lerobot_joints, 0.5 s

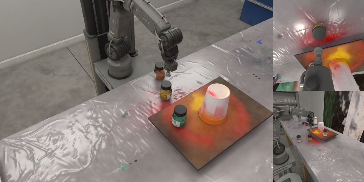R joints -19 6 -14 100 1 74 4, 472 41 1061, 0 0 -100, 0 100 0, 40. Torso joints 401. Base. Camera 1139 -510 1812, -62 35 -70, 53 85 -4
{"j1.pos": -19.1, "j2.pos": 5.5, "j3.pos": -14.4, "j4.pos": 100.0, "j5.pos": 1.4, "j6.pos": 74.5, "j7.pos": 4.4, "grip.pos": 100, "t1.pos": 401.0, "forward.pos": 0.0, "left.pos": 0.0, "turn_left.pos": 0.0}

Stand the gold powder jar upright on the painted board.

{"j1.pos": -20.0, "j2.pos": 2.9, "j3.pos": -13.6, "j4.pos": 103.8, "j5.pos": 0.8, "j6.pos": 73.5, "j7.pos": 6.1, "grip.pos": 100, "t1.pos": 401.1, "forward.pos": 0.0, "left.pos": -0.2, "turn_left.pos": 0.0}
